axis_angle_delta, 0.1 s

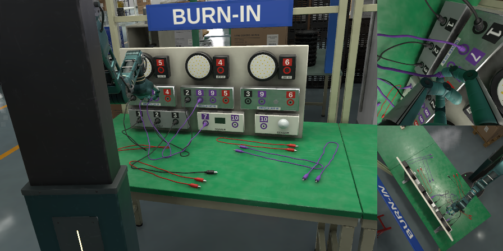R 634 -53 204, 69 -16 -70, 69 -16 71, 20, tips 0 30 106, 11 6 149, -11 6 149. Base. Camera -819 -360 676, 92 9 -39, 7 -100 -7

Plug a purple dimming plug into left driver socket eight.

position: 1.1 -0.3 0.0; rotation: -0.22 0.56 0.80 0.4; gripper: 1.8; thumb: 0.0 0.0 0.0; index: -2.1 -1.2 -1.6; middle: 2.1 -1.2 -1.6
base: 0.0 0.0 0.0
